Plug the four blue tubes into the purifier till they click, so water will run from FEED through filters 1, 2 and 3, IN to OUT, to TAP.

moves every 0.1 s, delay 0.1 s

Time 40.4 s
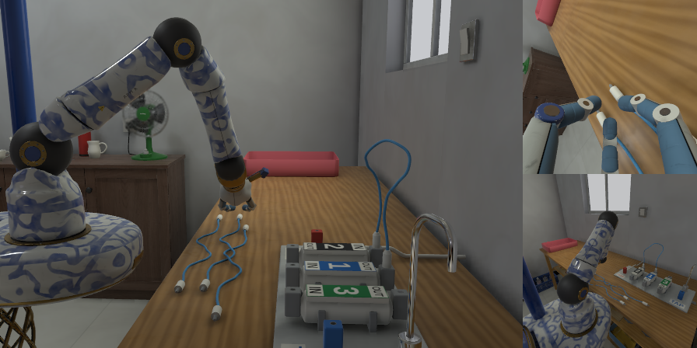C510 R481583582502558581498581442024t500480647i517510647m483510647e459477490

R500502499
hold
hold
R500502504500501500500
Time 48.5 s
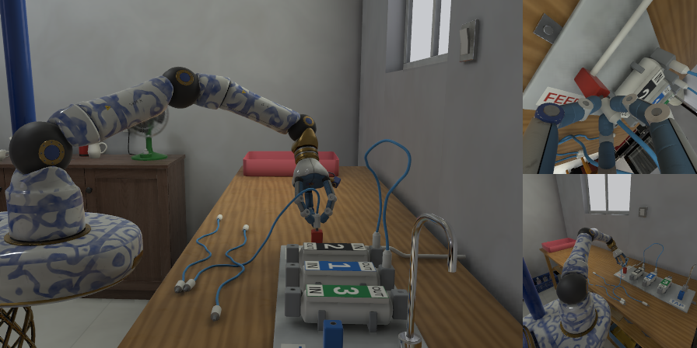C510 R531576515510578439512438423015t500480646i513502645m487502646e452499529

R500504500
hold
Ri486496493m514496493
Ri495499498m505499498
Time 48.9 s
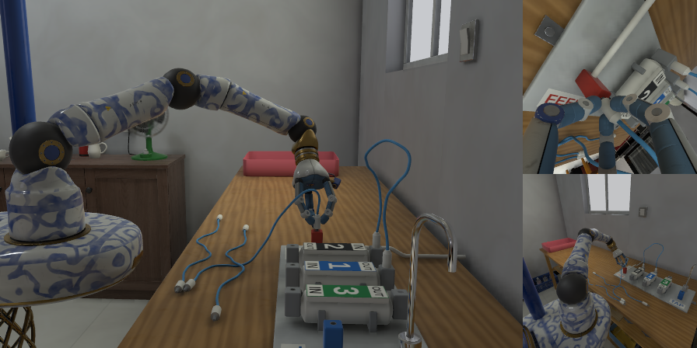C510 R531576516510578439512438423015t500480646i513502645m487502646e453499529

R500502499502500501500i501500500m499500500
R500500498507499500500t500498500i501501500m499500500
R499497497513499499500t500497500i501501500m499501500
R499494497518499498500t500496500i501501500m499502500
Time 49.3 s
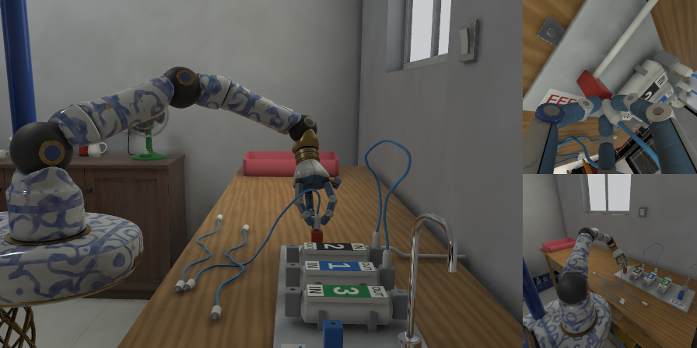C510 R531577516510581442513441420017t500480646i514502646m485503646e452497528

R499493497521498498500t500498500i501501500
R499494497523498498500t500501500
R499494496524498498500t500502500
R499494496523498498500
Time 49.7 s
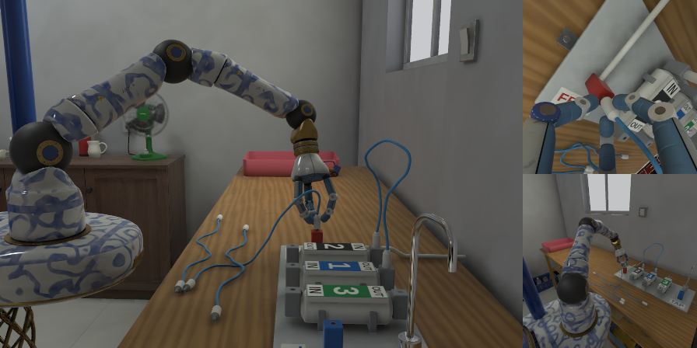C510 R531575515513594468514466407021t500477646i516503646m484504646e450482518

R498494497522498498500
R499495498519498498500
R500496498514498499500
R500498499508499500500i502503500m497503500
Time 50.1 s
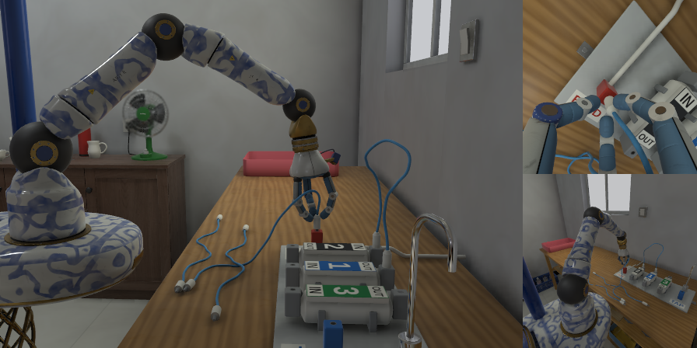C510 R531572515516599498515495401021t500478646i516504646m484504646e449472504

Ri502505500m497504500
Ri502505500m498505500
Ri501504500
Rt500502500i498501501m503501501
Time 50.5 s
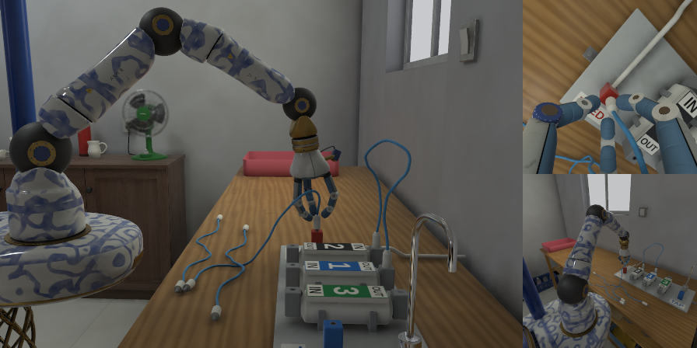C510 R531572515516599505516502401025t500478646i518508646m482508646e449470500

R501500499t500508500i493497501m508497501
R503500499t500506499i495498498m505498498
Rt500519490i476487484m524487484
Rt500502500i497499500m501500500
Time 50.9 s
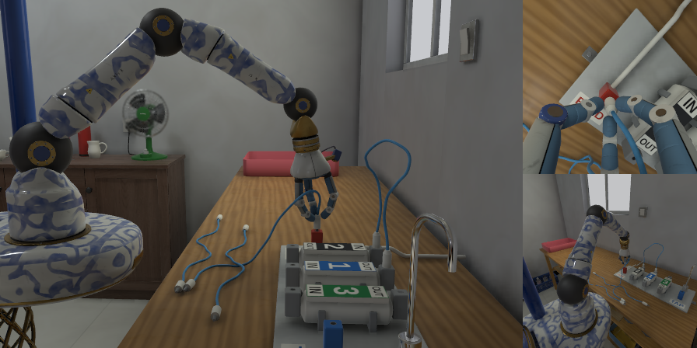C510 R531572515516599505516502401015t500484646i513507646m486508647e450471500

R499500500t500498501i500501501m500500501
Rt500500501i498500500m502499500
R498503499t500503499i496498498m504498498
R497504499
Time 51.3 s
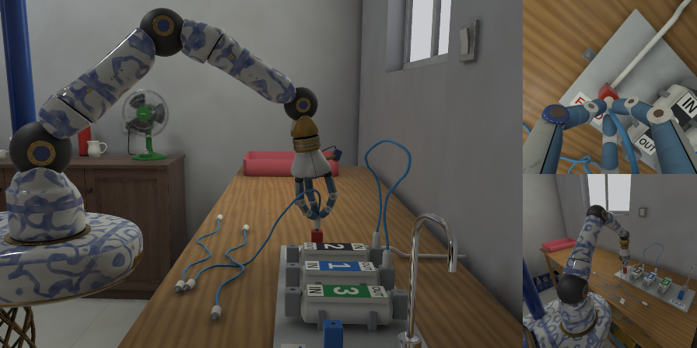C510 R531572514516599505516502401008t500487645i511506645m490506645e450471500

R497507499
R499510500
R500513500
R500515500
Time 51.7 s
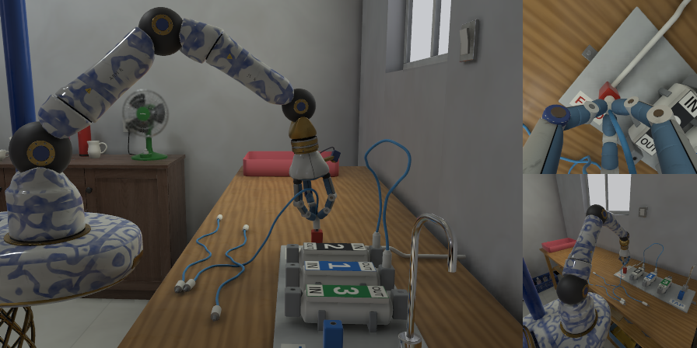C510 R531572514517598505516503401007t500488645i510505644m490506644e450470500

R500515499
R500516499
hold
hold
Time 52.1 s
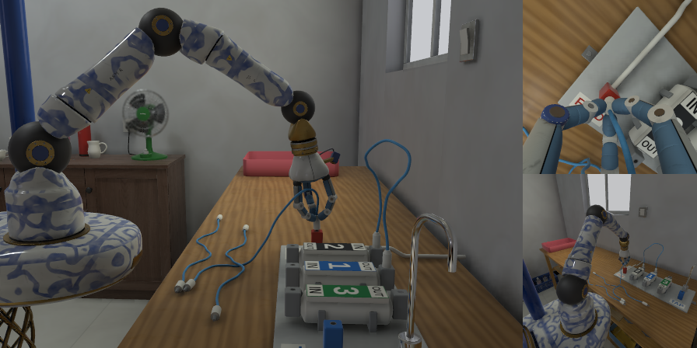C510 R531573514517598505516503401008t500487645i512505644m491505643e450471500

hold
Rt500505498i491495496m504496498
Rt500506497i490494495m506496497
Rt500507497i489493494m507495497
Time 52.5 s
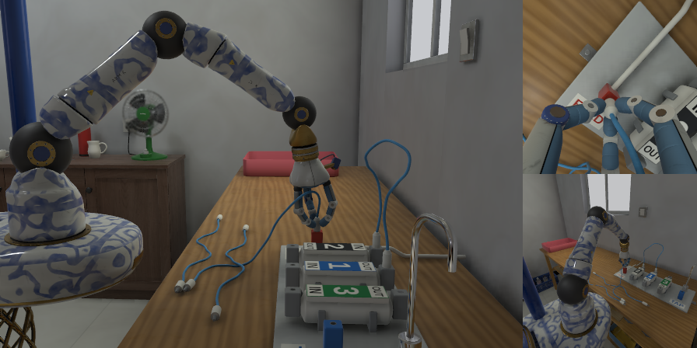C510 R531576514516599505516502401011t500486646i514508646m490507644e451472500

Rt500505498i491494496m506496498
R500501500t500502499i497498498m502499499
R500500499t500499500i501500500m499500500
R500500499t500498500i501501500m498501500
R499499500t500498500i502501500m498501500
R499497501t500498500i502501500m498501500
R500494502
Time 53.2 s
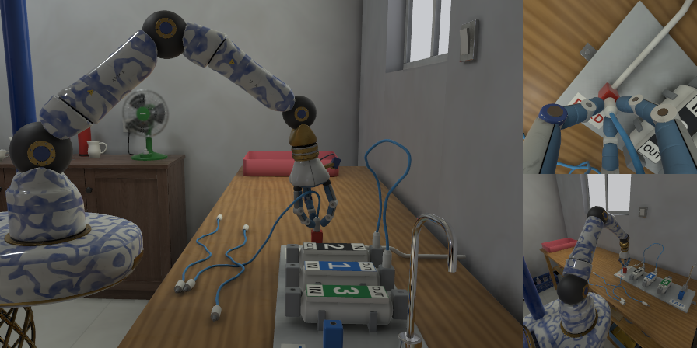C510 R530576514516599505516502401016t500484646i516509646m489507645e451472500

R500492505
R499490510t500499500
R497489517500498501500t500499500m498501501
R496488521500496501500t500499500
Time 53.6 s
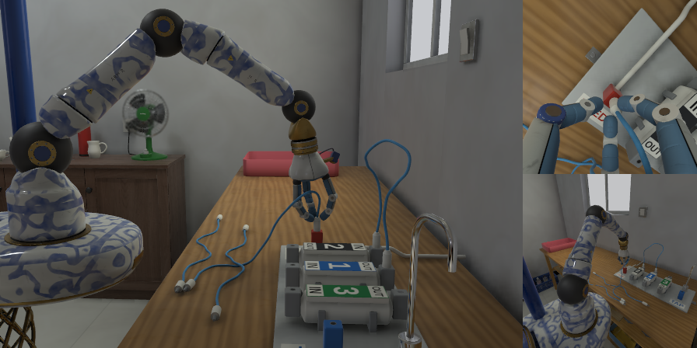C510 R530572517516599505517502401018t500482646i517509646m488508645e450471501

R492488522501493502500t500499500m497501501
R487487520502490504500i500501500m497501501
R482486513502485506500
R477486504502480507500t500499501m498501501
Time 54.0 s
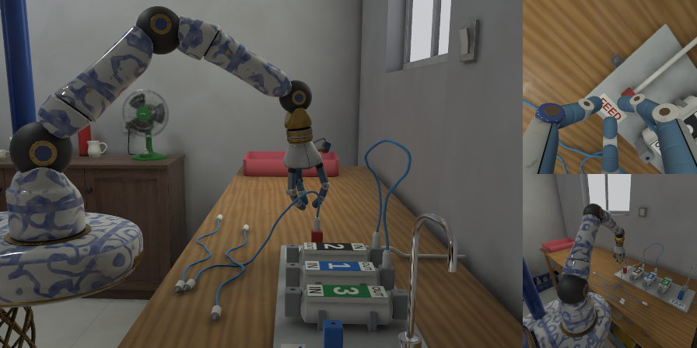C510 R525567526511599508528505404021t500481646i517510646m485509646e447469502

R471487497503476509500
R468487492504473510500
R466487490504472511500
R466487489503472511500
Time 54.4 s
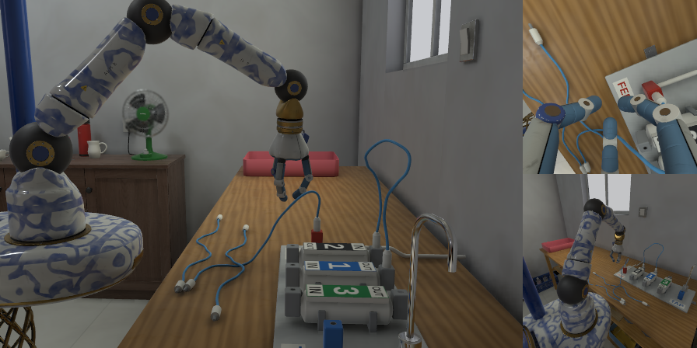C510 R513561524495599513559514421023t500480647i517510646m483510646e445465497

R467488488503471511500
R468490485503471511500
R471492481503472511500
R473494478503472511500
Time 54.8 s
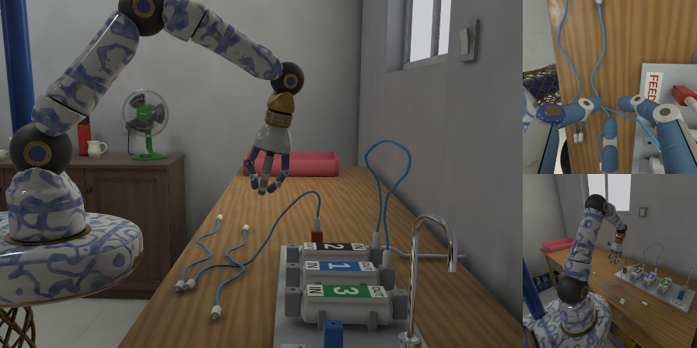C510 R499556519476596511584526452023t500480647i517510646m483510647e442462491

R476497474503471511500
R477499471503472511500
R478500469502472511500
R479500468500472511500
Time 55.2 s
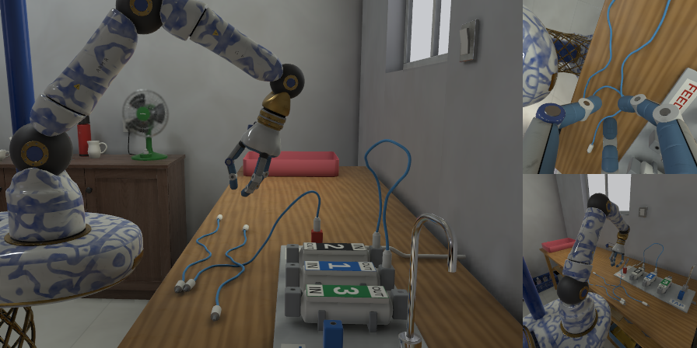C510 R488555507460591502591540490023t500480647i517510646m483510647e442461487

R479501468498473510500
R479502469496473509500
R482504467494472509500
R486508467492471509500
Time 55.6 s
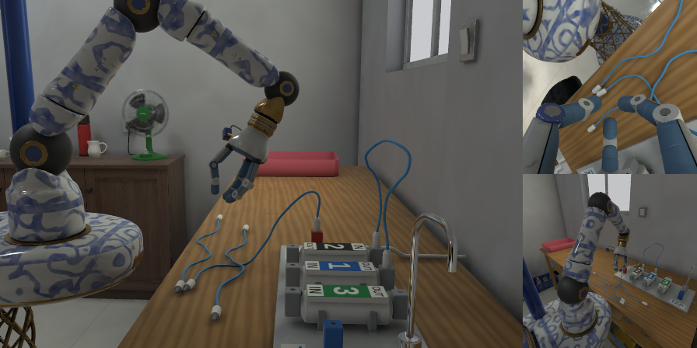C510 R480556493452585481582552524023t500480647i517510646m483510647e442460485

R492514468492471508500
R496519468492471508500
R501523468491471508500
R504525468491471507500
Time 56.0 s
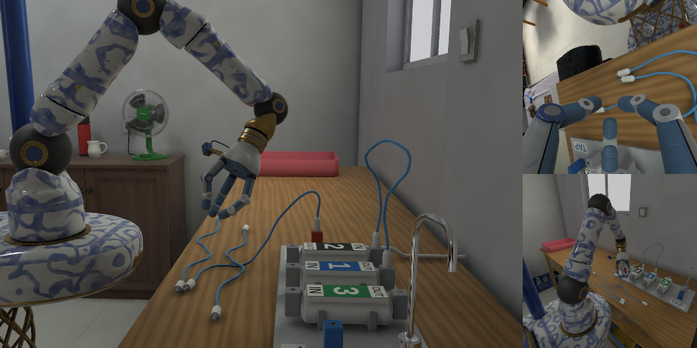C510 R477563476458575449557566550023t500480647i517510646m483510647e444463488

R505527468492471507500
R505527469493471507500
R505528472493472507500
R503528476493473507500
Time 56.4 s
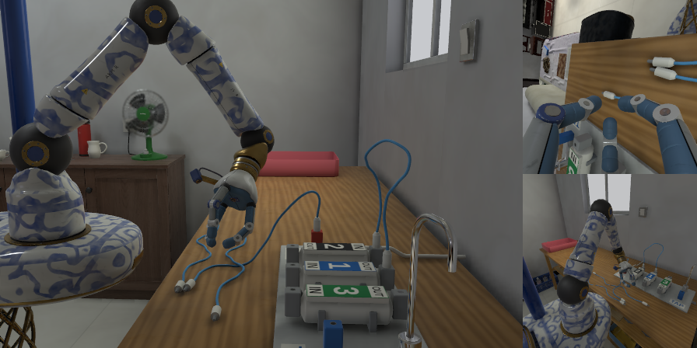C510 R480574463476565428526576559023t500480647i517510646m483510647e449467491

R502526482494477505500
R502523488495482504500
R501517493497488503500
R500511497498492501500
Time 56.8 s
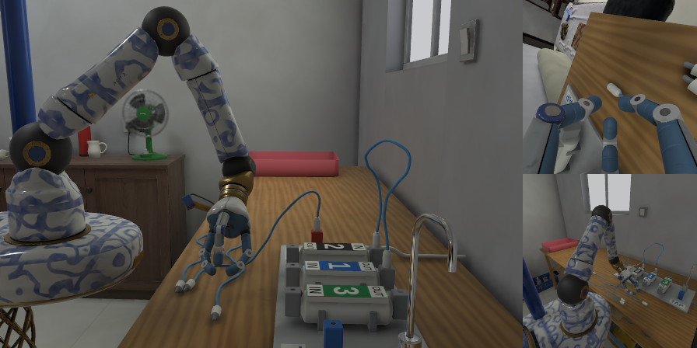C510 R481583457491558419506581558023t500480647i517510646m483510647e452471494

R499505499499496500500
hold
hold
hold
R499502496500499500500
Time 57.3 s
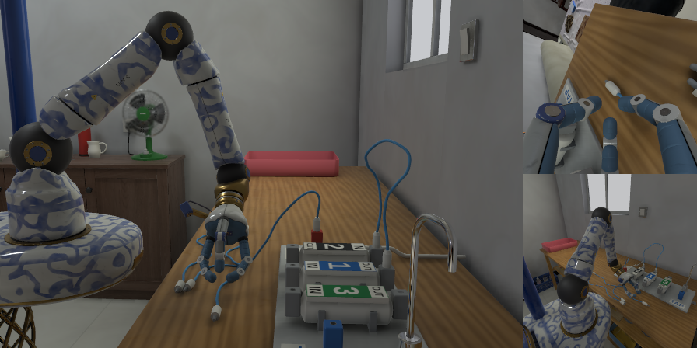C510 R481585456495557418503582557023t500480647i517510646m483510647e454473496

R499505490
R498508481500498500500
R498511475500497500500
R498513476500497500500
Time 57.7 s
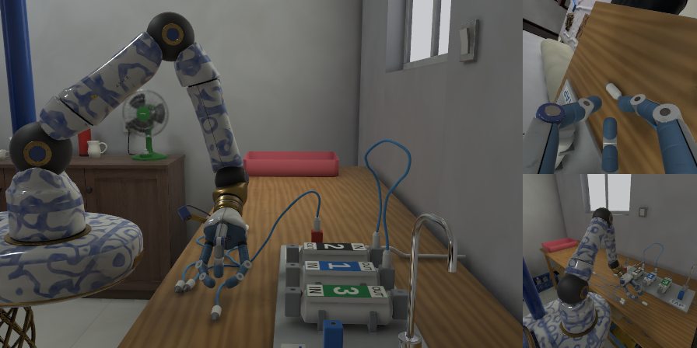C510 R480587452497557418502582557023t500480647i517510646m483510647e455474495

R498514481500498500500
R499513489501498499500
R499512494
R499509498500500500500
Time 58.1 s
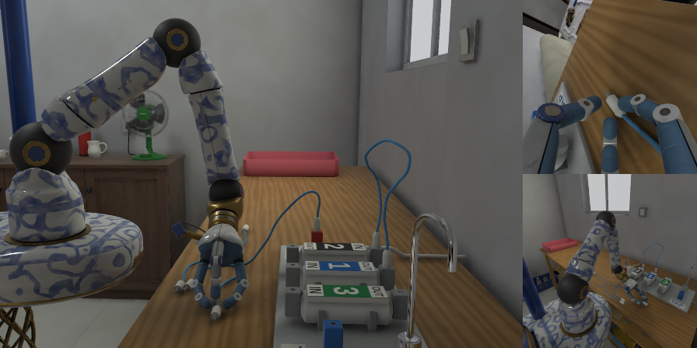C510 R480592444500557418500582557023t500480647i517510646m483510647e458477493

R500506499
Ri501502501
hold
Ri502504502m499504501
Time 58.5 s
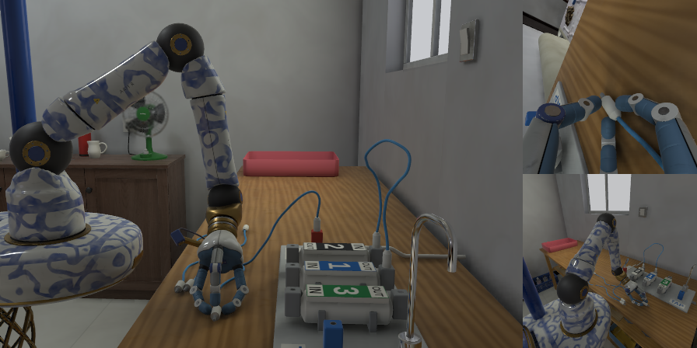C510 R480595443500557418500582557021t500480647i516507645m483507646e459479494

Ri502505502
Ri489496500m511496500
Ri478491491m522490491
Ri480492491m520491491
Ri481496491m518495491
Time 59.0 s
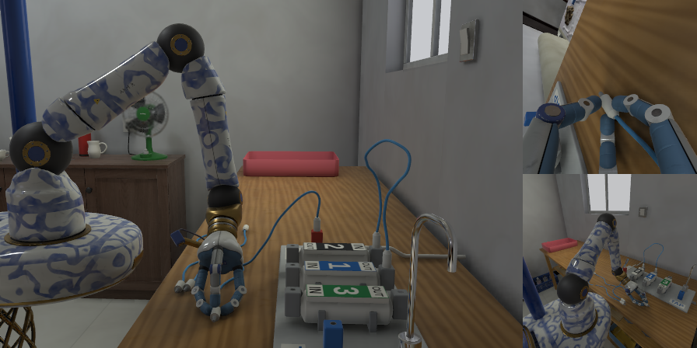C510 R480595443500557418500582557015t500480647i513502647m487503647e459479493

Rm518499492
Ri482499492
hold
R500500500
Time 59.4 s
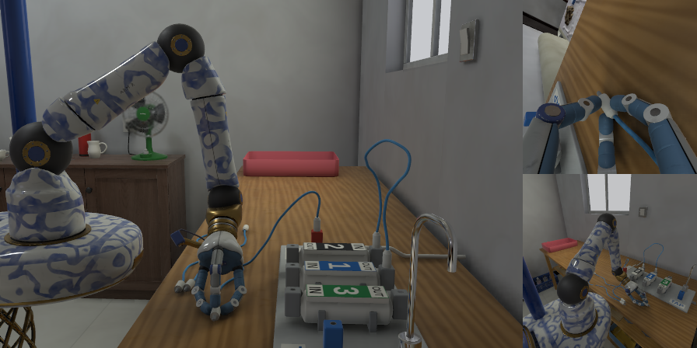C510 R480595443500557418500582557015t500480647i513502646m487502647e460479493

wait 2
Ri480496488m519496489
Ri479496487m520496488
hold
Ri480498489
hold
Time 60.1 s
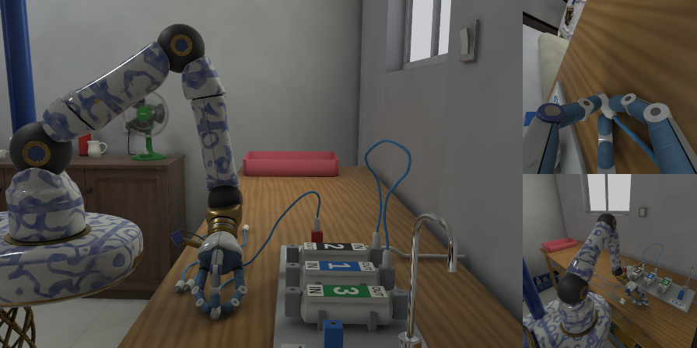C510 R480595443500557418500582557014t500480647i512500645m486501646e460480494

hold
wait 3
R500496500501500499500
R500492499503501499500
R500484497507502498500
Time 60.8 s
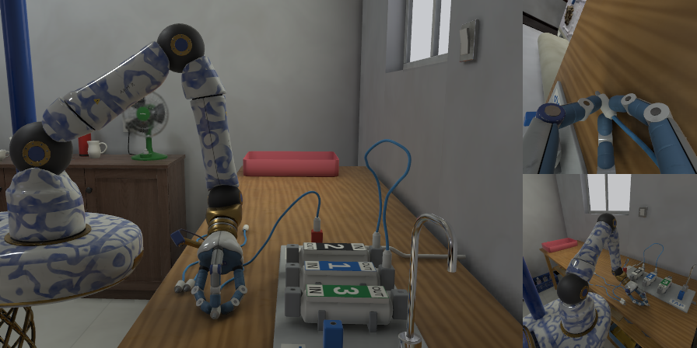C510 R480595443500558418501582558014t500480647i512500645m486501645e459479493

R500476494510503496500
R500466489515504494500
R500459484519506494500
R502457476522507493500
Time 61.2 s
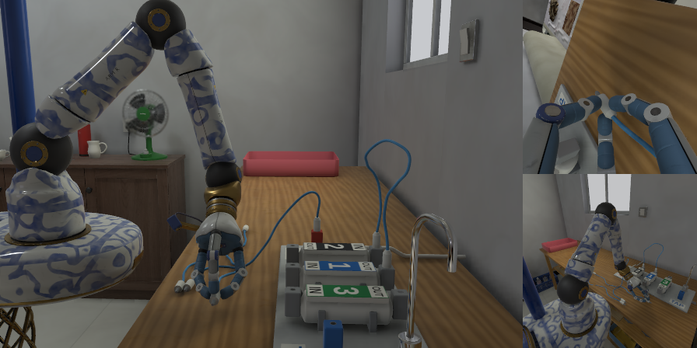C510 R480585441500569428507572569014t500480647i512500645m486501645e449466485

R505459470524508492500
R510466464525508492500
R515474460526508491500
R523483457527507490500
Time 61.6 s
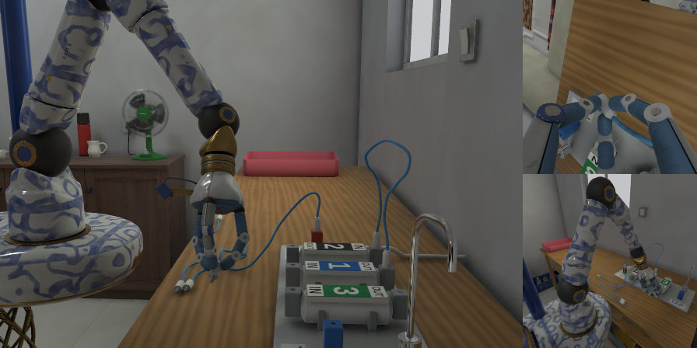C510 R484569431502590456523543588014t500480647i512500645m486501645e428452469

R528491457527507490500
R533497461527507490500
R537500467528507490500
R540502476527507490500
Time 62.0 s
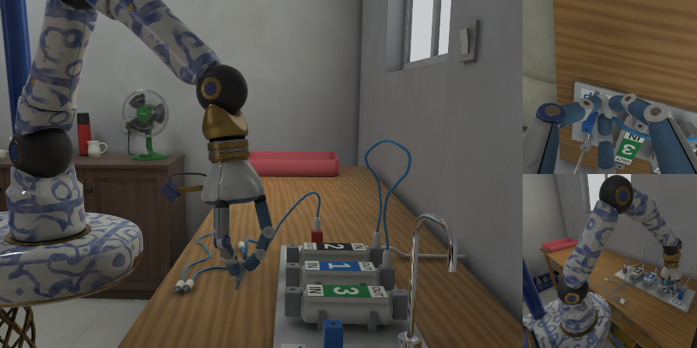C510 R497564414513599492537503593014t500480647i512500645m487501645e427456450

R542503482527508490500
R541506487526508490500
R536508490525507490500
R529509492522506491500
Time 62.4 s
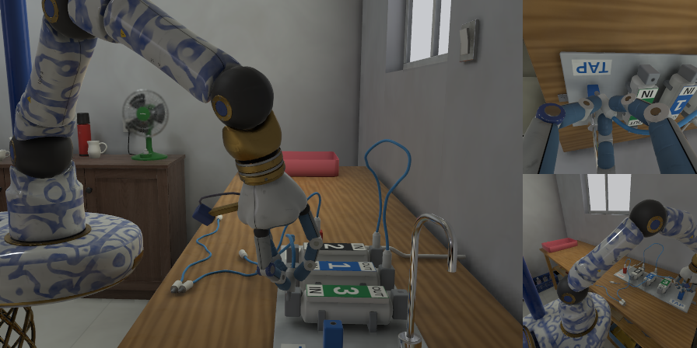C510 R515564406527593527545464582014t500480647i512500645m487501645e434472429

R521510495517505493500
R512509499512503496500
R505507500507502498500
R502504501
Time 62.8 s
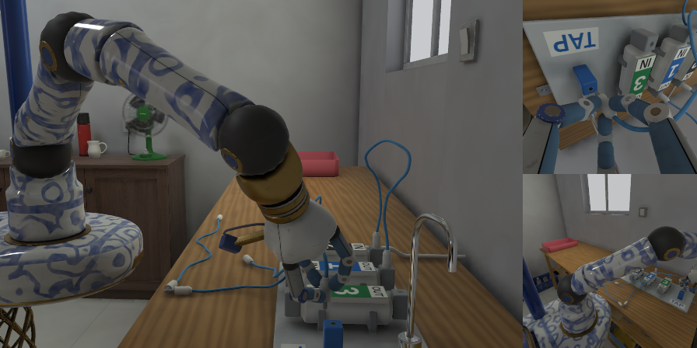C510 R524567404537580547546440566014t500480647i512500645m487501645e437487418

R501502501501500499500
hold
hold
R501506498501500501500
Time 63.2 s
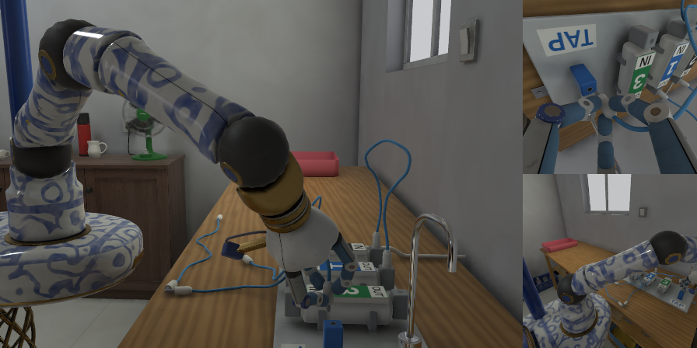C510 R525568404539578549545438564014t500480647i512500645m487501645e437488416

R503511496501500502500
R504511497
R505507500
R505504501
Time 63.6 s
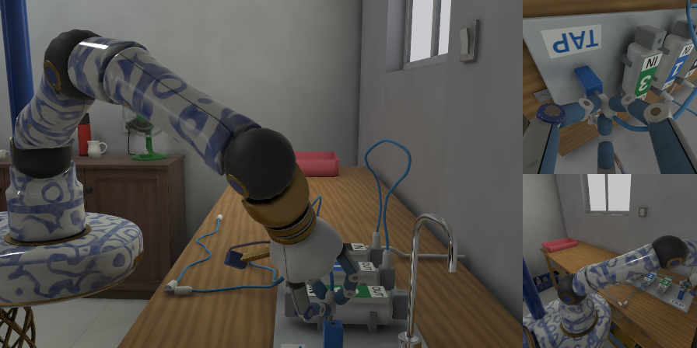C510 R526571403537579549546438564014t500480647i512500645m487501645e439492415

R504504500
R501505500
R499506500
R499507500
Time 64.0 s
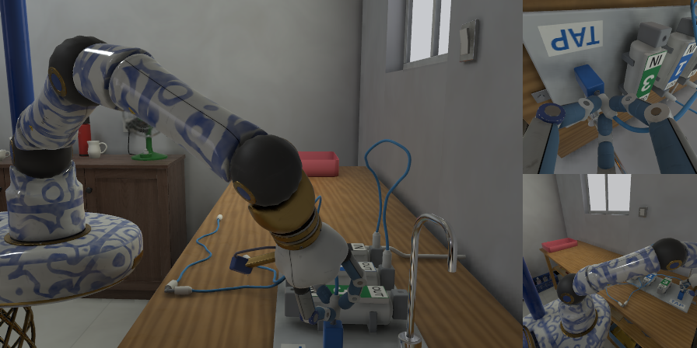C510 R527572403537579549546438564014t500480647i513501645m487501645e440494415

R499508500
R499507500
hold
hold
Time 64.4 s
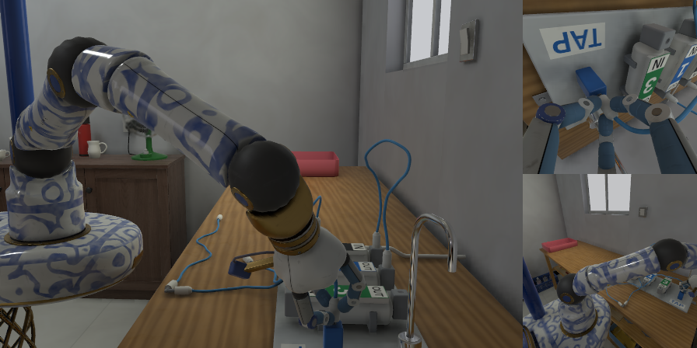C510 R527574403538578549546438564015t500480647i512502645m486502645e440494415

hold
R500504500i490498495m511498495
R500503500499500501500i499500500m501500500
R500501501495501503500t500499500i501500500m499500500
R501499502490501505500t500498500i501500500m499500500
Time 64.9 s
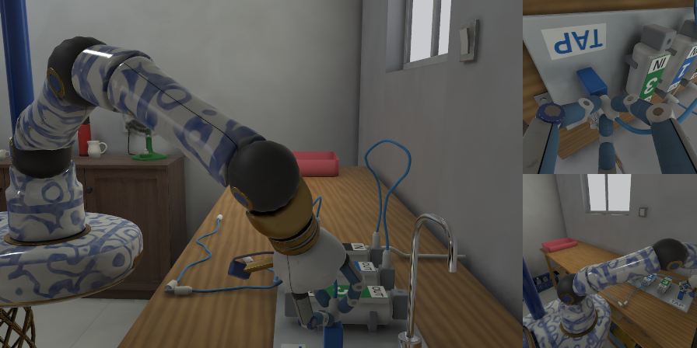C510 R527574403537579548547439564016t500480647i514503645m485503646e440494415

R502496502485501507500t500497500i501501500m499501500
R502494502482502509500t500496500i501502500m498502500
R501494503480502509500t500499500
R501494503480502509500t500501500i500502499
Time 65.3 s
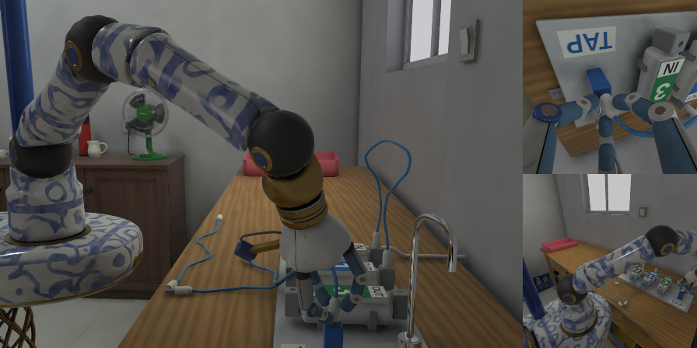C510 R527573403529591528553460575022t500476647i516504646m484504646e443486423

R502494502480502509500i500501499
R502494502480502509500i501501500m499501500
R502495502483502507500i502501501m499502500
R501496502488502505500i502502501m499502500
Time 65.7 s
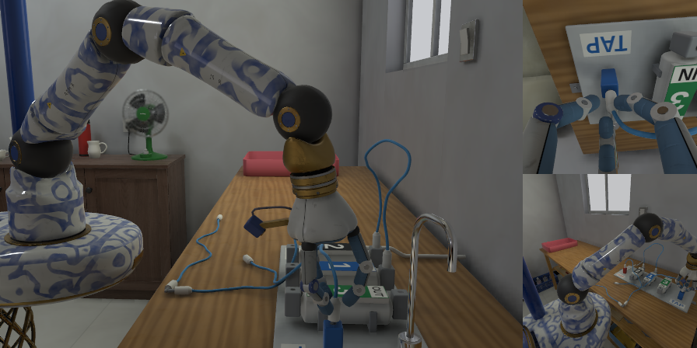C510 R528571404518598501558489581022t500478647i516505645m482505646e448478437

R501498500493501503500i502504501m499504501
Ri501504501
Rt500501500m500503501
Ri501502500m500502500
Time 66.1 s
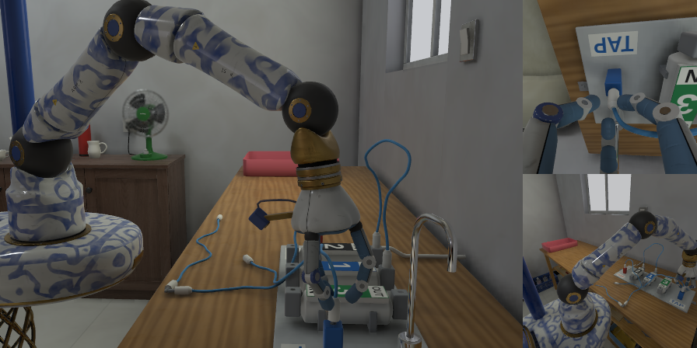C510 R528571404515599492559497580025t500478647i518509646m482508647e450477442

Rm500502500
hold
R497499502t500506500i495498500m505498500
R493499505i491495501m504498500
R493499505t500506500m505497500
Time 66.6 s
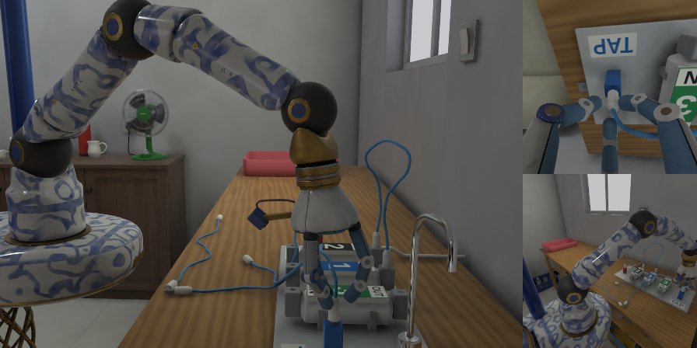C510 R527571404515599492559498581021t500482647i517509646m484509647e450476443

R497499503t500506500i495498500m505497500
R500500501i497499499
R502500500t500504498i494497497m506497497
R503501499t500501500i499499500m503498500
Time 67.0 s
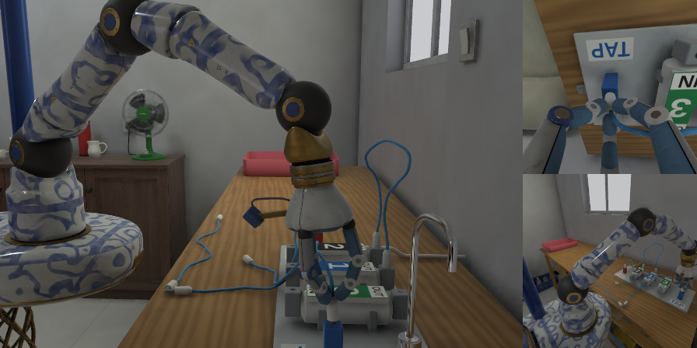C510 R526570405515599492559497581007t500489647i509505646m489506647e449475443

R504502498m503499500
R503504498i501501501
R502508499
R500510499
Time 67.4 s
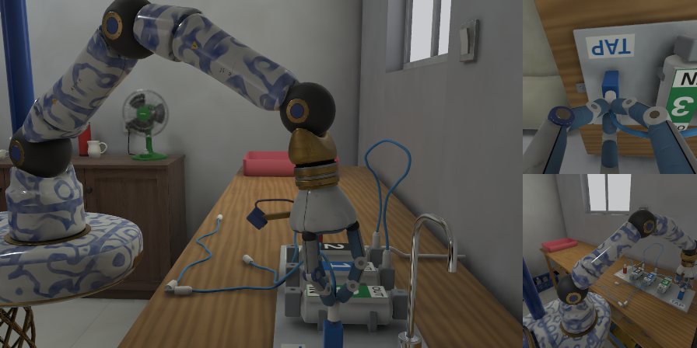C510 R527571405515599492559497581007t500489647i510505647m489506647e450476443

R500512499t500500499i500501500m503499499
R500513499
R500513500i499500500m505498498
R500509500m507497497
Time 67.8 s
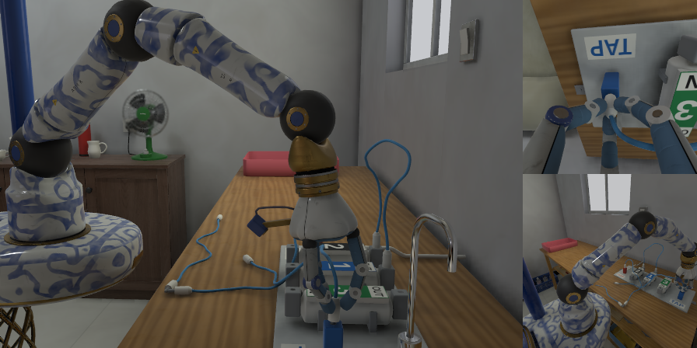C510 R527574405515599492559497581012t500487647i513507648m487507648e451477443

Ri496499499m507497497
Rt500503499i495498498m508497496
Ri494498498
Rt500504499i494497498m509496496
Rt500505497i491495495m510495495
